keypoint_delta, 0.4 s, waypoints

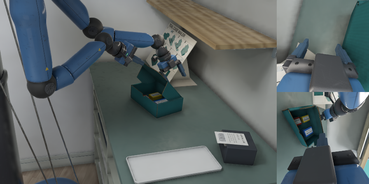R 35 497 1280, 71 54 45, 46 -84 30, 0. L 226 635 1411, 50 86 -8, -77 40 -50, 94. Base. Camera 735, 2 45 89, 100 -5 0

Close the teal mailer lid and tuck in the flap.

R499499500 L496508488499501500499501500 B500500500
